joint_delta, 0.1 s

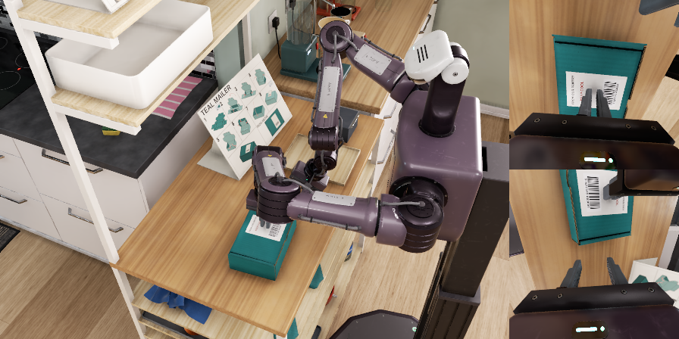R joints 111 25 -136 128 -54 -31 99, 411 -136 129, 42 -3 -91, 90 -6 42, 47. L joints 92 4 -115 79 -65 4 72, 485 -20 96, 3 0 -100, -100 7 -3, 8. Torso joints 874. Base. Camera 176 1000 1374, 22 -68 -70, -96 -27 -5

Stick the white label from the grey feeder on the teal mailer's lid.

R495659547466471623327513 L490497496494505495503501 T501
